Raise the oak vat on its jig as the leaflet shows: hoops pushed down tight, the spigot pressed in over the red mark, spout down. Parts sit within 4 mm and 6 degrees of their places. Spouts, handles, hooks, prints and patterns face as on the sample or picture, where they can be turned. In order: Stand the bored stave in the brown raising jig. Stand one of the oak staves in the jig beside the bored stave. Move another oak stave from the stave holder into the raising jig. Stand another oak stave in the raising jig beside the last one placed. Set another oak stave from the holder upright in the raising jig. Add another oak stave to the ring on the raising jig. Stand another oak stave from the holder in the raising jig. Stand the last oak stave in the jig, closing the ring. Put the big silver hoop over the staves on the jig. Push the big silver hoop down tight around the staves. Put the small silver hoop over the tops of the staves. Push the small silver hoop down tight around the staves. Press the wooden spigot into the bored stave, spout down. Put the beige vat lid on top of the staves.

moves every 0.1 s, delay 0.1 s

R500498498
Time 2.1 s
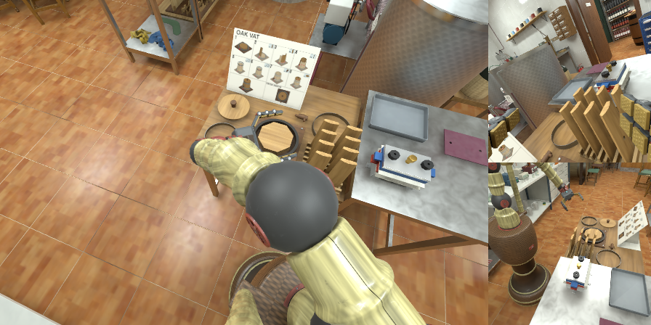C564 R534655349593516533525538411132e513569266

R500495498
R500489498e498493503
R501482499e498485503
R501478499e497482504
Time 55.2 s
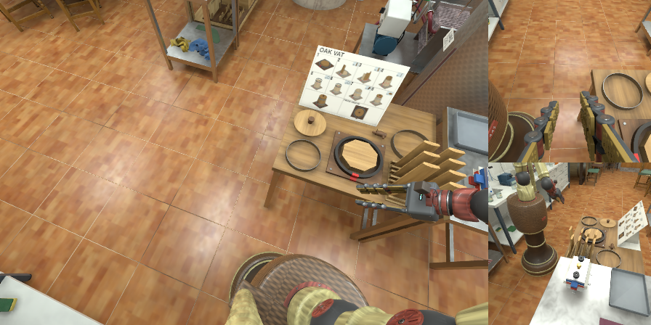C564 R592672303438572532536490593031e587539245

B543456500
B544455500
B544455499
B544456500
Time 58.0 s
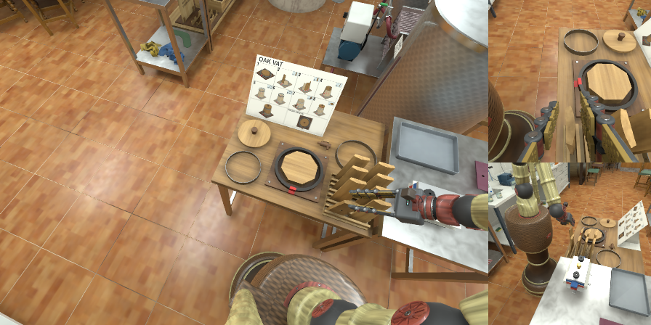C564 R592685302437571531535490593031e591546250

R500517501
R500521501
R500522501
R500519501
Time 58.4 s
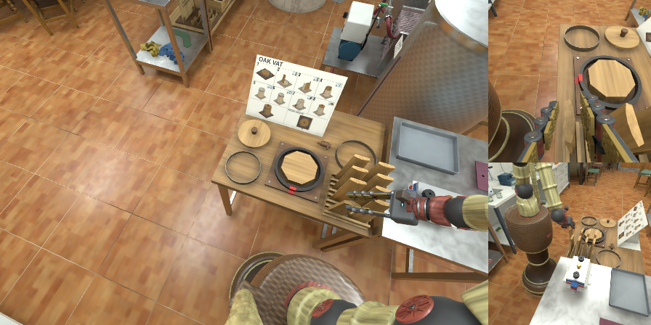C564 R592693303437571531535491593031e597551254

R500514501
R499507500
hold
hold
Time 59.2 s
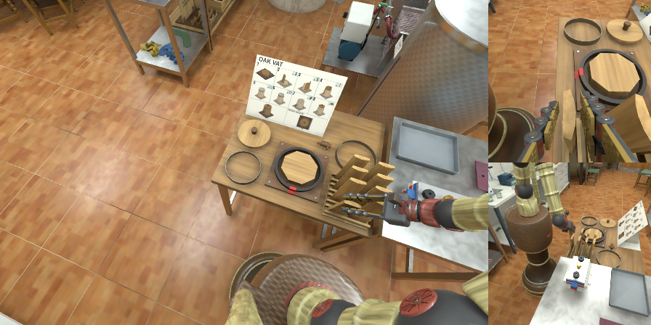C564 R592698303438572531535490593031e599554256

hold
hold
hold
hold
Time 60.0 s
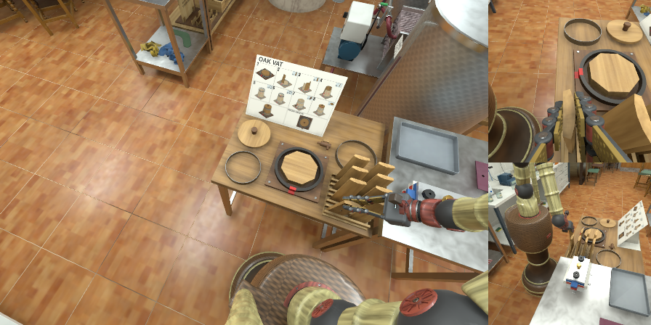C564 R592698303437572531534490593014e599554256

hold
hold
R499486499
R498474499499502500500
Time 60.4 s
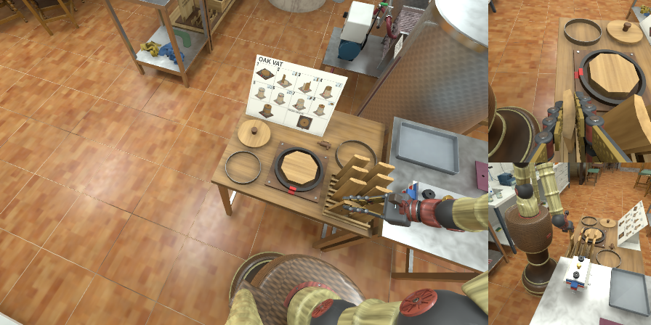C564 R592698303437571531534489593014e598553255

R497466500499505500500
R495468502499509500500
R494479506499514500500
R492491507499517500500
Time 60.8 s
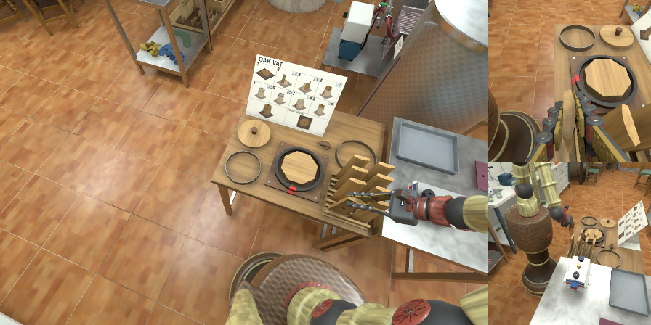C564 R591686304441572536543491590014e588544248

R491498507499519500500
R492499507499520499500
R492499507499520499500
R491499506499520500500
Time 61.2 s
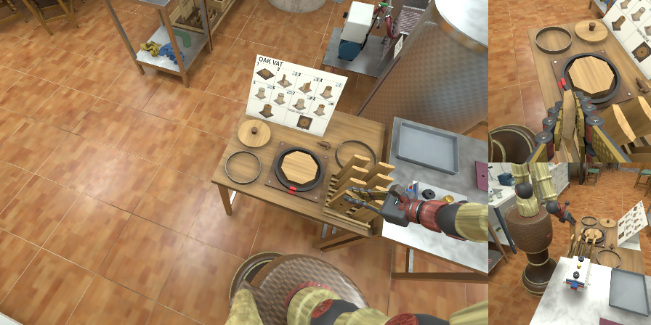C564 R587685308453573549566492575014e580541244

R491498507499520500500
R492498507499519499500
R492498507499519499500
R491499506498520500500
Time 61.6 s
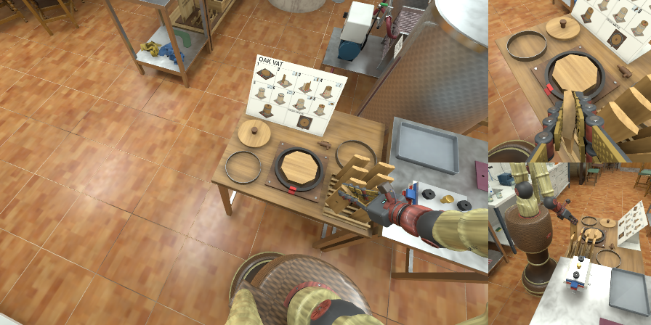C564 R584685311470575559584492553014e571538241

R491499506498520500500
R492498506499519499500
R492498505499519499500
R492498506499520499500
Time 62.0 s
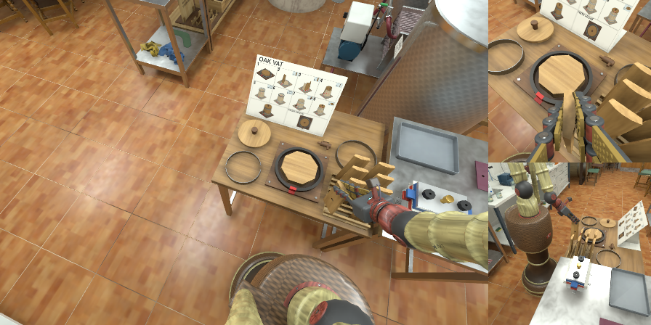C564 R581686314488576563596493527014e560538236

R492498506499520500500
R493498506499519500500
R494498504499517500500
R495498503499515499500
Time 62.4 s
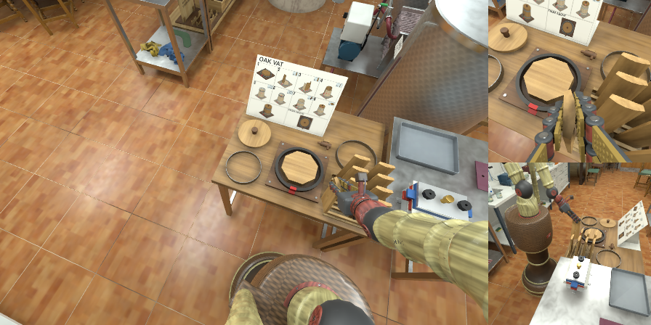C564 R578686317506578562600492500014e550542227

R496498502500513500500
R496497501500509500500
R497497499500505500500
R498498500500504500500
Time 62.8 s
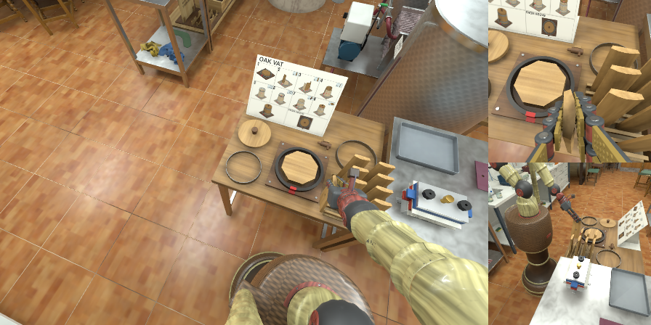C564 R576686319517578560598491484014e544552212

R499499501500504500500
R498498501500504500500e495530475
R498497500500503500500
R499498500500503500500
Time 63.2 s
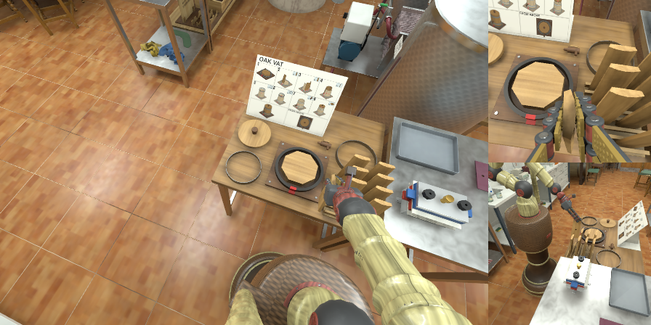C564 R575686320520579559597491479014e542564203

R500498501500504500500
R499498500500504500500
R499498499500504500500
R498498500500505500500e503506498
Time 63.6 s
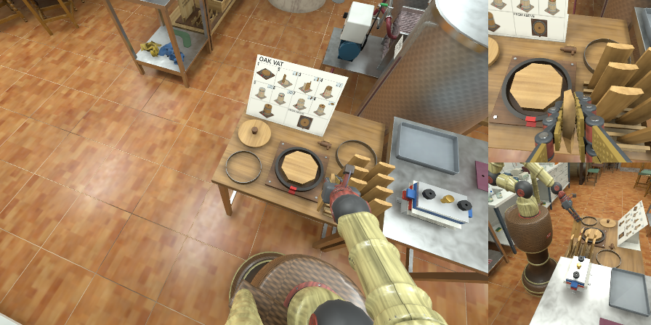C564 R575686320523579557596491474014e542571197

R497498502499509500500e507499506
R495499503499513500500e510497512
R494499505499516499500e511497517
R493498506500518499500e509494525
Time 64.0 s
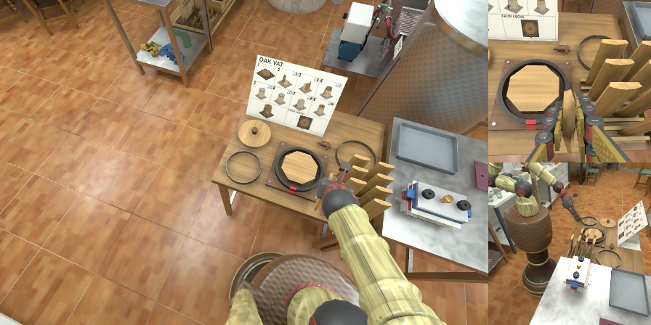C564 R573687322531580552591490460014e545571202

R492497505500519500500
R491499504500520500500
R491499505500520499500
R491499505500520499500
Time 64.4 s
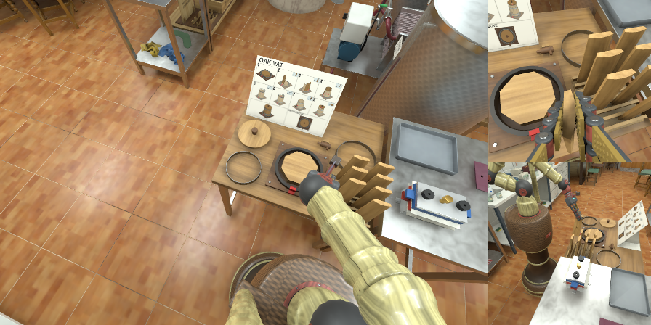C564 R570687324545579540576488437014e547569215

R492499505501520499500
R492499504501519499500
R492498504501519499500
R492498505501519499500
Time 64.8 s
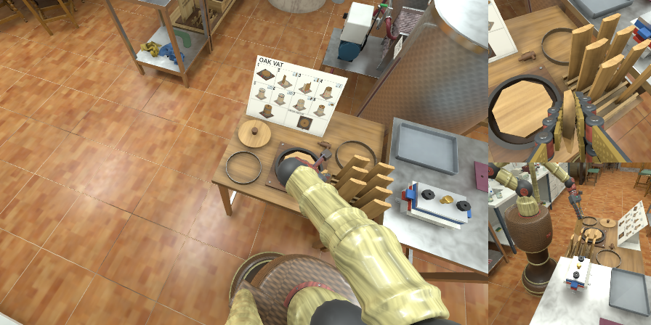C564 R566687326557578526555487418014e544570229

R492499505501519498500
R492499505501520498500
R491499505502520498500
R491498505502519498500
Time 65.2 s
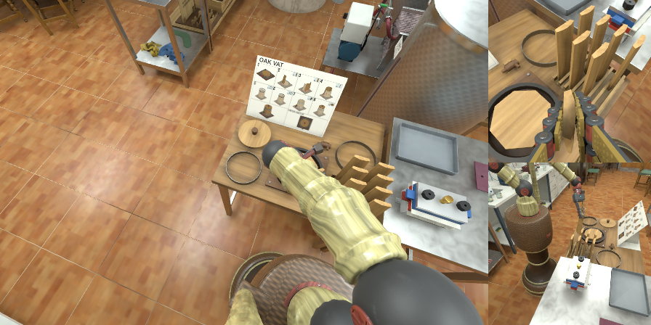C564 R563687329564576509529487405014e540573242

R492499504502519498500
R492498504502519498500
R492499504502519498500
R492498505502519498500
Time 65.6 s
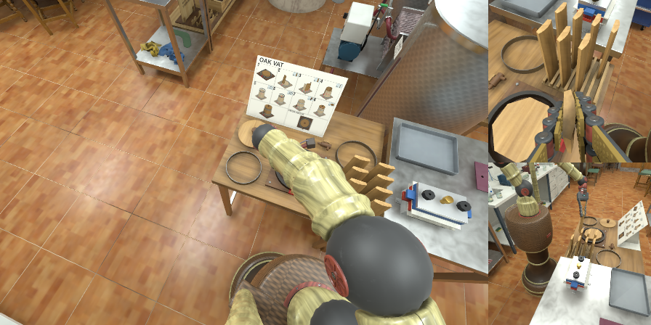C564 R559688331567574492501489401014e537577255

R492498505501519498500
R492499504501519498500
R493499503501516498500
R495498502502512498500
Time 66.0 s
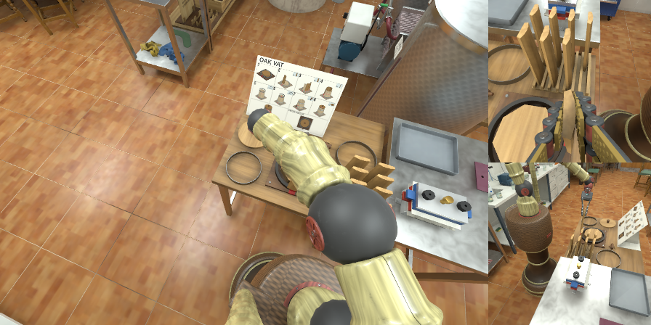C564 R555688333565572475473491404014e534581266

R497498500501507499500
hold
hold
hold
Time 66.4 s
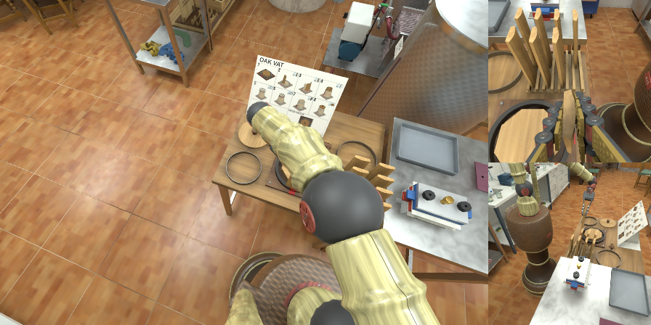C564 R554688334563571470465492407014e534582268

hold
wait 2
R502497499
hold
hold
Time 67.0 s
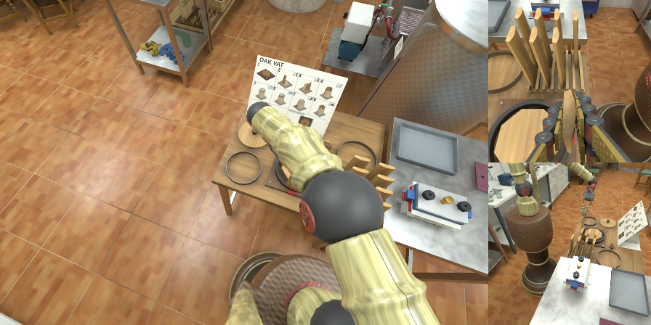C564 R555688334563571470465492407014e534582268

hold
R502502500500499501500
R504506503500497501500
R506508506
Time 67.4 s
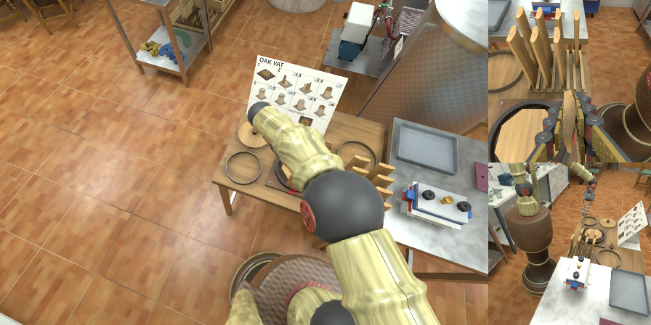C564 R556689335563572471467491406014e534583269

R505507508
R504504508
R503502507
R502503502
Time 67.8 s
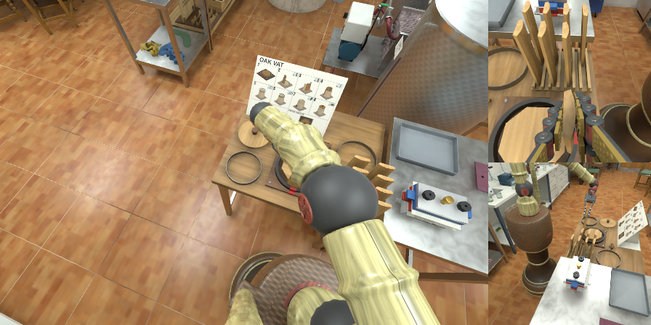C564 R557692338563572471468491406014e534585272

R501505499
R500507498
R500508498
R500509498
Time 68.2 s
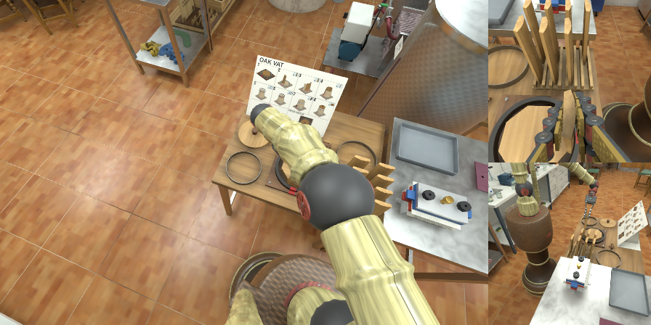C564 R557696339563572472468491406014e534586273

R500507499
R500505499
R500502498
R501500498
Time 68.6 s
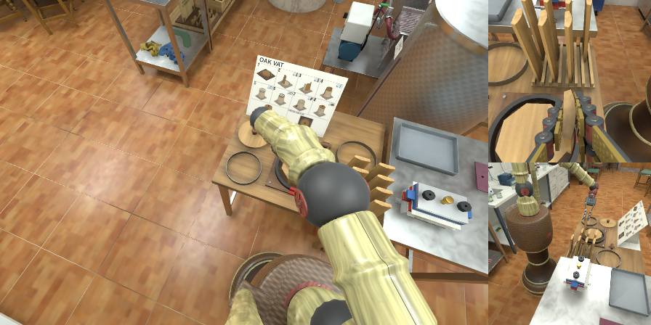C564 R557698339563572472468491406014e534588274

hold
hold
hold
R500500498500500500513
hold
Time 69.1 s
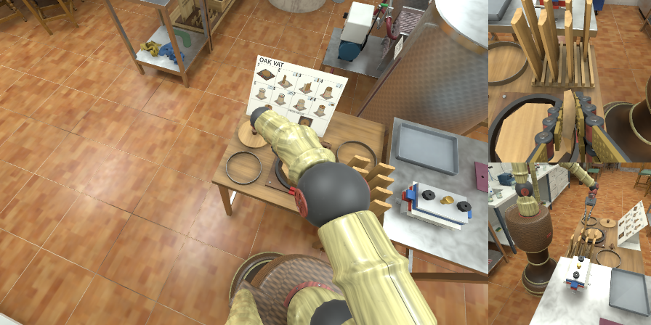C564 R557698339563572472468491406014e534588275

hold
hold
hold
hold
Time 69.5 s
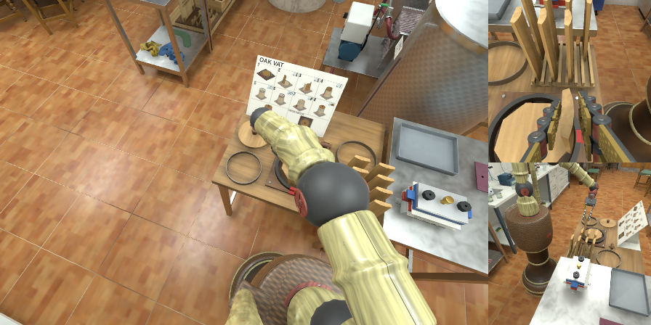C564 R557699339563572472468491406027e534588274

hold
hold
R501487500e501501498
R502475500500500500504
R505464499
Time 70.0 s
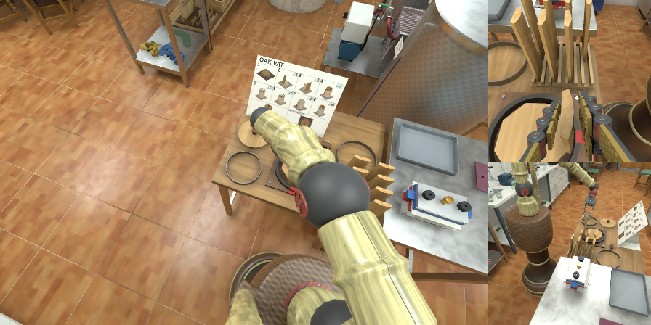C564 R557695339563572472468491406027e534586272

R511461497
R526473492500501500500
R541488485
R550497481499501500500
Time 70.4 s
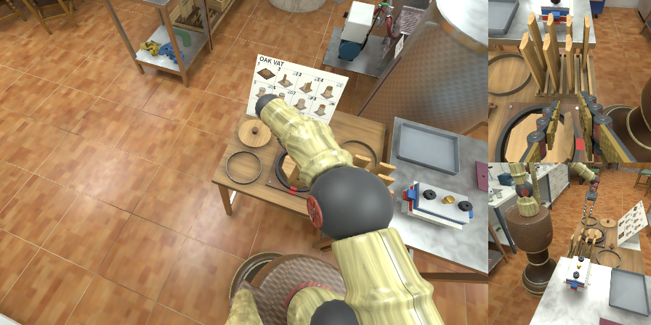C564 R565683337563572471467491406031e539579267

R551498481499501499500
R550499481
R549499482500501499500
R548499482
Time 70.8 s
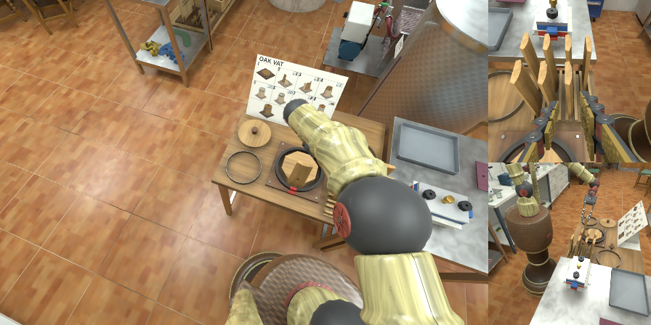C564 R585683330562572470466490406031e546576262

R545499482500501499500
R536499485
R526499490
R514498495
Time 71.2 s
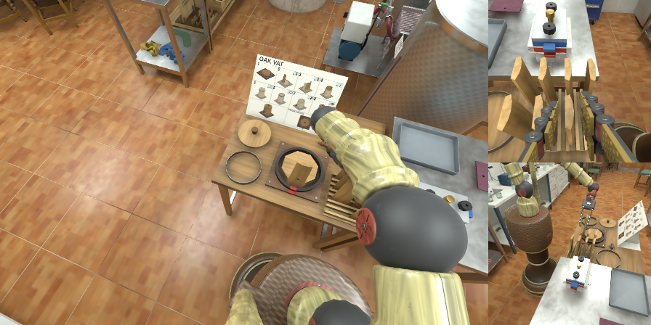C564 R602683324562572469465490407031e551574259

hold
Re501491513
Re501491513
Re502493511
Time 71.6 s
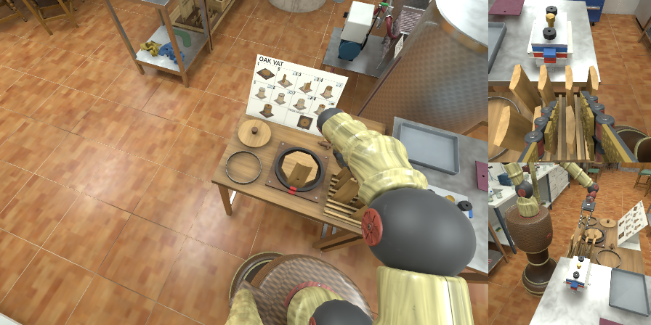C564 R604683323563572469465491407031e551572260

Re501497508
Re502498507
Re501497508
R500499498
R501503498
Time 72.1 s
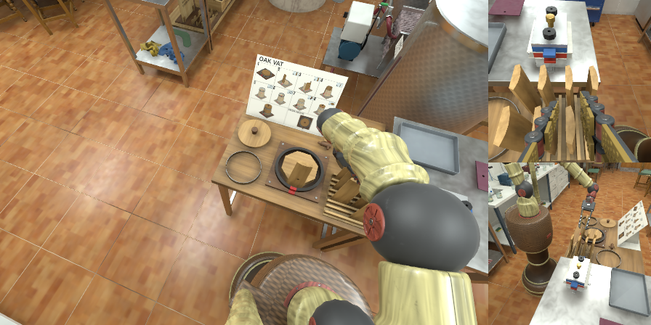C564 R604683323563571469465491407031e551572260

R501508497
R500514497499501501500
R500518497
R500521497500500500500
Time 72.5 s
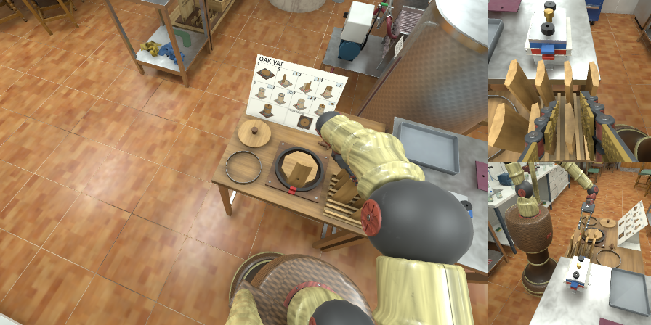C564 R604689323562572468464489407031e552575263

R499522496
R499518496
R500514497
R500507498
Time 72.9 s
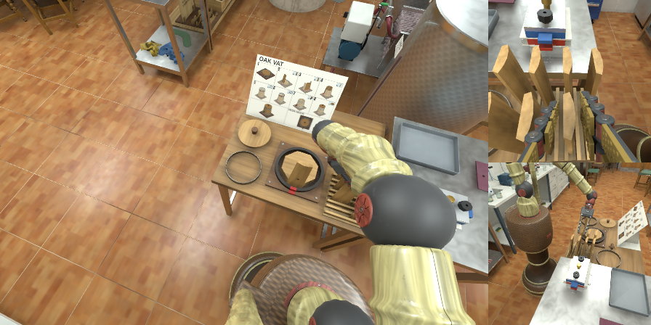C564 R604697322562571468464490407031e552578265

hold
hold
R500498498500500500469
Re501494508
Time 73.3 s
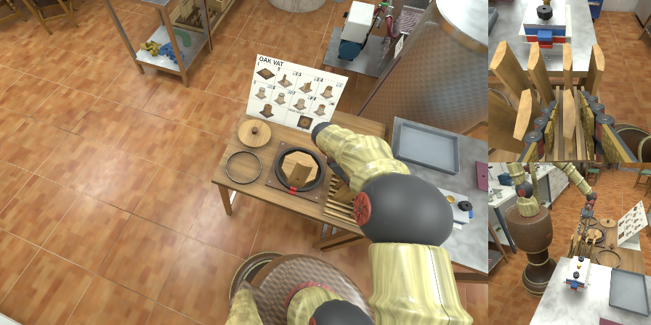C564 R604698322562571468464490407031e552579266

Re502494508
hold
hold
hold
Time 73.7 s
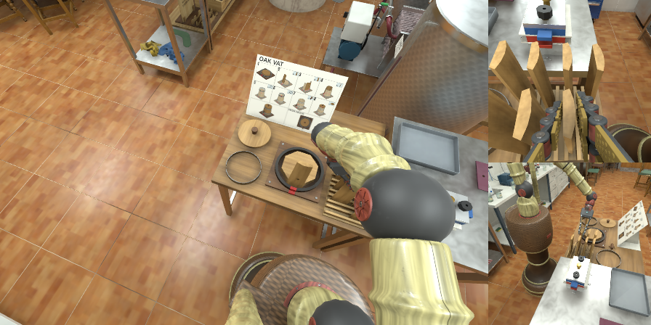C564 R604698322562571468464490407015e552577267

hold
hold
hold
hold
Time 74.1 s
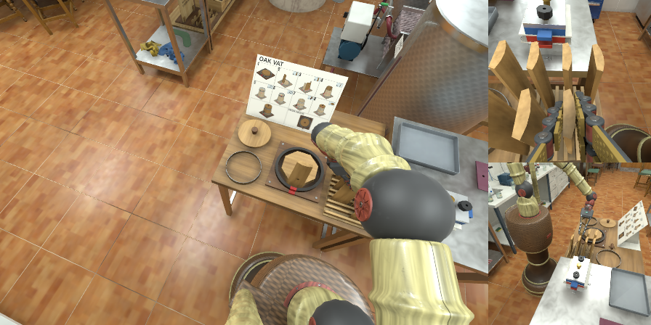C564 R604698322562571468465489407014e552577267

R500498499501501500500
hold
hold
R501487499
R500475500501500500500
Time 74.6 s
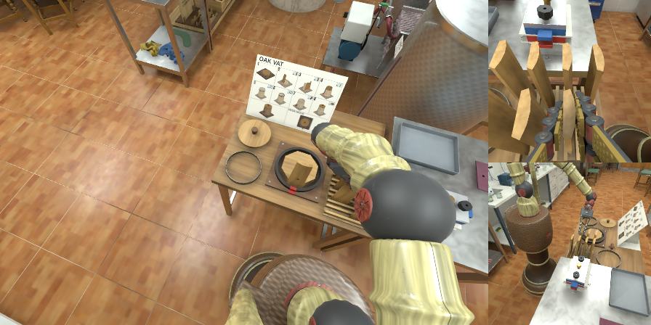C564 R604698322562571468465489407014e552577266

R496466501501497500500
R490467502501494500500
R483478505500489500500
R478491508500484500500
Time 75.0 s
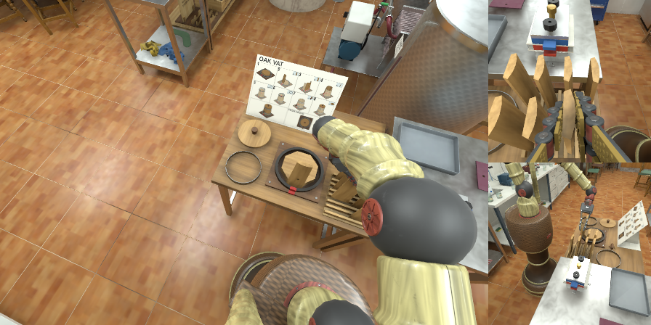C564 R601686323564572474471491405014e549570259

R476500509500482500500
R475500509500481500500
R475500509500481500500
R475500509501481501500
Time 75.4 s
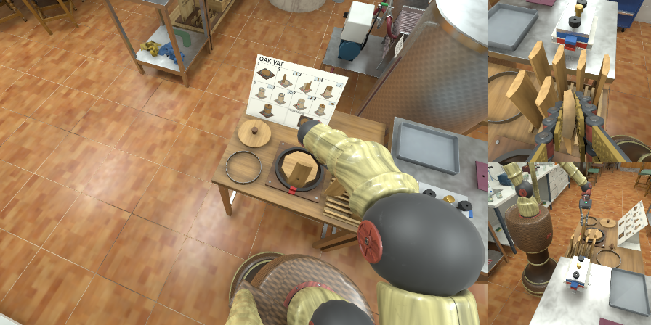C564 R591686327569571491497491400014e545568253

R476500509501482501500
R476500509500482501500
R476500509500482500500
R477500508500483500500
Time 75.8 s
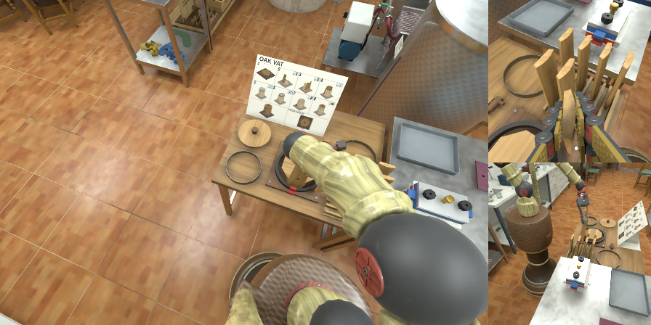C564 R581686332569572510523491403014e543566247

R481500506501486501500
R487499504501490501500
R494498501
hold
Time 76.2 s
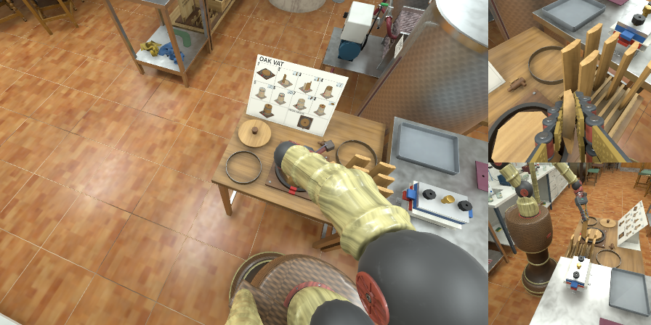C564 R574687335566572523540492409014e542565244

hold
R500499499500500500500
hold
R500502502499498500500
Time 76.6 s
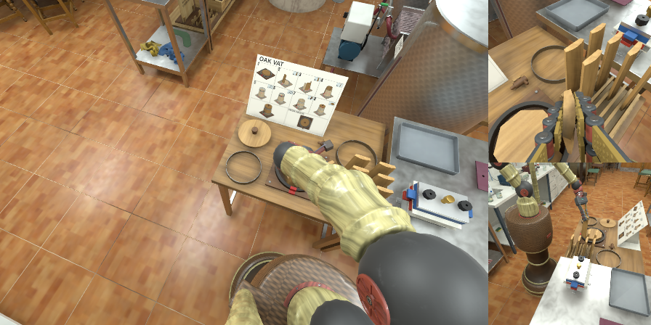C564 R574687335566572523540492409014e542566244

R499505506499496500500
R497507509
R496507509500498500500
R496504508
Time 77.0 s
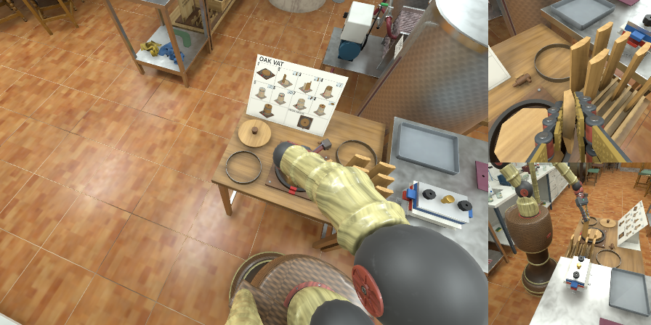C564 R573690338565572524543491410014e541567248

R497502506
R498502502
R499505499
R500508498
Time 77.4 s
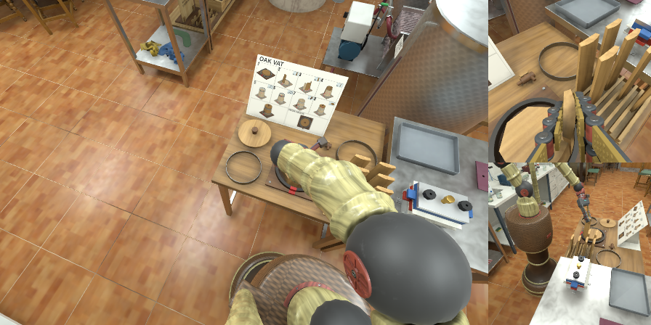C564 R572692341565572525544491411014e541569250

R501509498
R501509498
R500507498
R500504498
